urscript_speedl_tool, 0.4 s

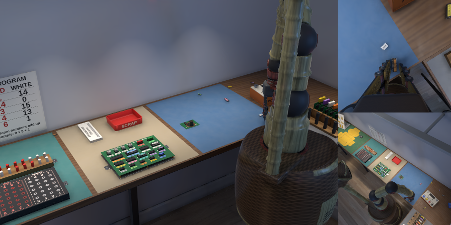R 477 955 1650, 0 100 -1, 100 0 -3, 27. Base. Camera 990, -1 49 87, 100 1 0

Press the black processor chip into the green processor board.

speedl(in_tool([-0.001, 0.001, 0.024, 0.00, 0.00, 0.00]), a=5)
rq_move(204)
set_base([0.000, 0.000, 0.000])
